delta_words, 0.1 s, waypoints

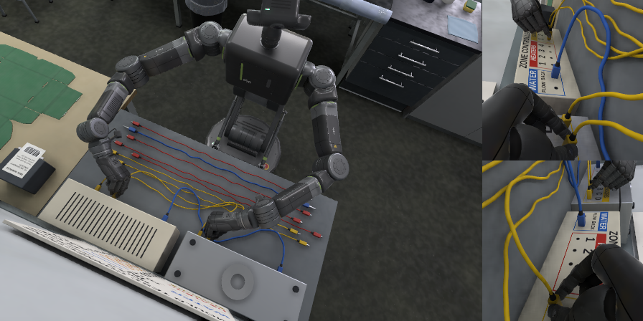R -330 893 263, -25 71 -66, 92 -4 -38, 0, tips 16 37 124, 16 57 125, 7 45 63, -10 43 56, -22 42 51. L 1 892 126, -38 77 -52, 90 18 -40, 0, tips 16 -37 125, 16 -57 126, 7 -45 63, -10 -43 56, -22 -42 51. Base. Camera 951, 11 90 41, 99 -12 0

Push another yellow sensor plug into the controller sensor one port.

R left 7 down 2 near 8 tipaway 0 open 1t504531485i507468483m500500501r500500500l500500500 L left 2 down 2 near 10 tipaway 0 open 1t504465483i507534481m500500500r500500500l500500500 B500499500
